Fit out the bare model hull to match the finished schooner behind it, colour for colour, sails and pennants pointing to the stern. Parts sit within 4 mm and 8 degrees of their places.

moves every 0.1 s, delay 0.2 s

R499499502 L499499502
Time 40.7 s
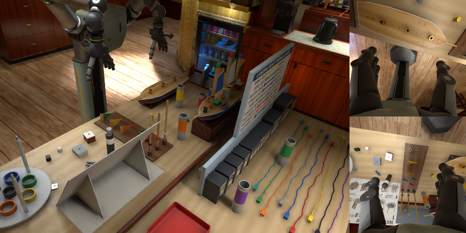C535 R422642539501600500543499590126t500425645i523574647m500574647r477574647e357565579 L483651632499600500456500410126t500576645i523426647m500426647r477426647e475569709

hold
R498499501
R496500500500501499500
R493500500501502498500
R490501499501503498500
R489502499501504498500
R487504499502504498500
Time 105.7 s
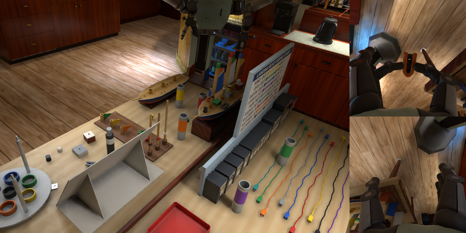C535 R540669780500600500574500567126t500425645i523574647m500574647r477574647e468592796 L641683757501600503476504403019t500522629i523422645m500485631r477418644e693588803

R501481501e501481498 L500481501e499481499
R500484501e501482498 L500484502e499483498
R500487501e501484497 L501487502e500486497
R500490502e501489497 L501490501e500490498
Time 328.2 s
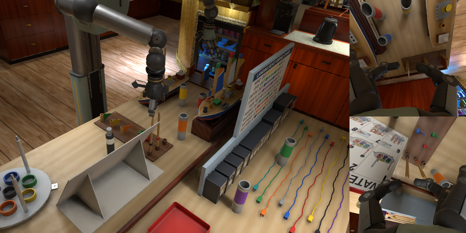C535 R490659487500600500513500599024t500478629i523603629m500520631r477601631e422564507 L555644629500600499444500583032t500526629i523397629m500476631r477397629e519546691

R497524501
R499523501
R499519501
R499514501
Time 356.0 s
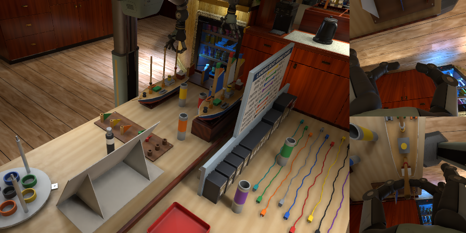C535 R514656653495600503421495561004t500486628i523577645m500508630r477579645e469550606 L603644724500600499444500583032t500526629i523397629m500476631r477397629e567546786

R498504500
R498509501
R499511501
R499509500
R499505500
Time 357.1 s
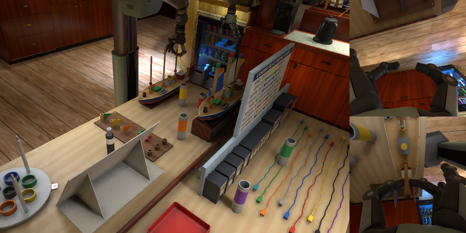C535 R514661653495600502421495561004t500486628i523577645m500508630r477579645e471553606 L603644724500600499444500583032t500526629i523397629m500476631r477397629e567546786

Rt500499500m500501500
hold
Rt500499499m500501499
Rt500498499i500502499m500501499r500502499
Rt500494500i500503499m500506499r500503499
Rt500491500i500512494m500510500r500513493
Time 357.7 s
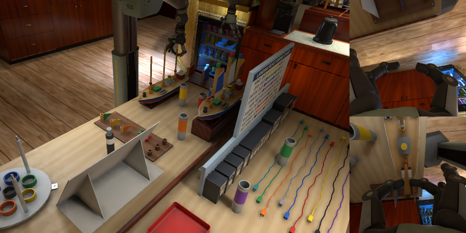C535 R514661653495600503421495561008t500485628i523577645m500510631r477579645e471553606 L603644724500600499444500583032t500526629i523397629m500476631r477397629e567546786

Rt500494501i500514492m500508501r500515491
Rt500497501i500516490m500505501r500513491
Rt500500501i500515490r500511492
Ri500511492r500509493
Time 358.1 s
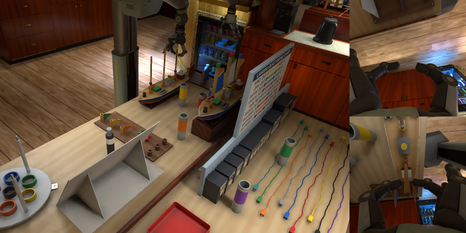C535 R514661653495600503421495561020t500479628i523584642m500517630r477586641e471553606 L603644724500600499444500583032t500526629i523397629m500476631r477397629e567546786

R499495500
R499488500i500502498r500504497
R498482501i500503497
R498478501
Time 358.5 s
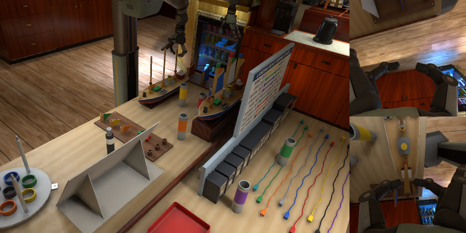C535 R514661653495600503421495561024t500478629i523601631m500519631r477600632e471553606 L603644724500600499444500583032t500526629i523397629m500476631r477397629e567546786

R499477500e496485504
R499478500r500501499
R499485500
R499493500
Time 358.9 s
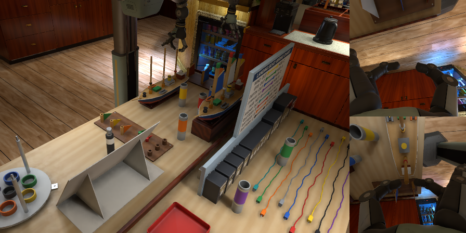C535 R514653653495600503421495561024t500478629i523600632m500520631r477601630e468547606 L603644724500600499444500583032t500526629i523397629m500476631r477397629e567546786

Rr500502498
hold
hold
hold
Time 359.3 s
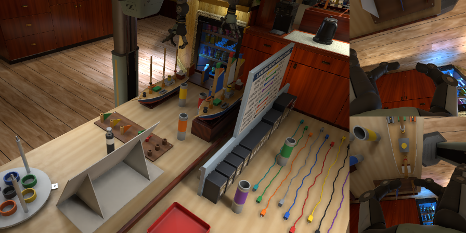C535 R514648653495600503421495561024t500478629i523600632m500520631r477601631e467545606 L603644724500600499444500583032t500526629i523397629m500476631r477397629e567546786

hold
R498500501
hold
R498499500
R498499500
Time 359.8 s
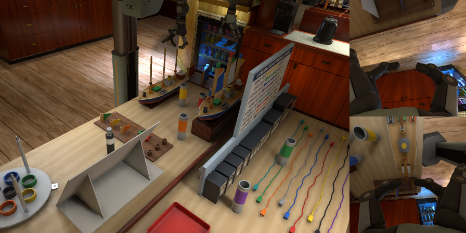C535 R514648653495600502421495561024t500478629i523600632m500520631r477601631e467545606 L603644724500600499444500583032t500526629i523397629m500476631r477397629e567546786

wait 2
Rt500494506i500499500m500507506r500499501
Rt500478516i500491507m500523515r500489508
Rt500461517i500486510m500542517r500484511
Rt500456511i500482511m500546510r500479513
Rt500467503i500487506r500482509
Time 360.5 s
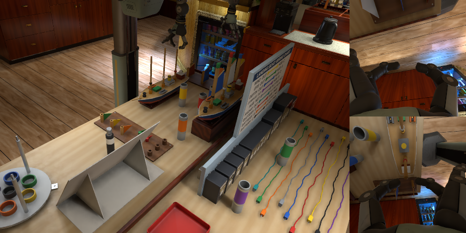C535 R514648653495600503421495561036t500473635i523596635m500527637r477599633e467545606 L603644724500600499444500583032t500526629i523397629m500476631r477397629e567546786

Rt500481499m500516498
Rt500489497i500499499m500506498
Rt500494498i500498500
R500501502t500499499i500496501m500500499r500497501
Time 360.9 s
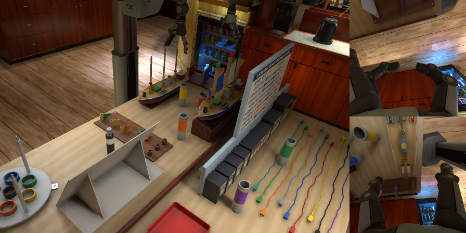C535 R514648653495600503421495561124t500430647i523576647m500572648r477576646e467545606 L603644724500600499444500583032t500526629i523397629m500476631r477397629e567546786

R505508511t500504500i500492501m500495500r500494501
R510516522t500508500i500490500m500492500r500491500
R515523531499499499500t500511500i500489500m500490500r500489500
R519527536t500510500i500490500m500489500r500490500
